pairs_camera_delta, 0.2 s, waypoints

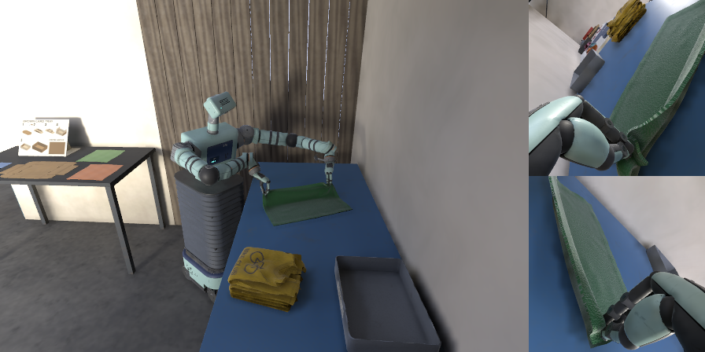R 6 90 1630, 6 96 29, 78 13 -61, 0, tips 10 30 105, 18 40 105, 4 44 106. L 364 39 1721, 6 96 29, 8 -29 95, 0, tips 11 -35 104, 17 -34 102, 3 -44 107. Base. Camera 848, -2 -91 -42

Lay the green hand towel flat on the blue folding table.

R: position x=-4 y=+4 z=+19 rotation rx=+2.4 ry=-0.4 rz=+0.7 thumb thumb_x=+8 thumb_y=+37 thumb_z=-22 index index_x=-4 index_y=-24 index_z=-15 middle middle_x=+0 middle_y=-14 middle_z=-8 | L: position x=-4 y=+5 z=+19 rotation rx=+2.1 ry=+2.2 rz=+1.1 thumb thumb_x=+7 thumb_y=-34 thumb_z=-21 index index_x=-3 index_y=+18 index_z=-12 middle middle_x=+1 middle_y=+17 middle_z=-9 | base forward=+0 left=+0 turn_left=+0.0
